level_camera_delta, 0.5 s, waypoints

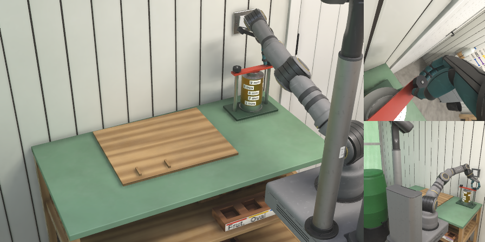R 318 902 1861, 0 100 0, 78 0 63, 28, tips 13 18 105, 18 59 105, 3 58 105. Base. Camera 1096, 0 53 85, 100 1 0

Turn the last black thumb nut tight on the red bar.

R500501499500395500515t500494500i500508500m500508500 B500500500
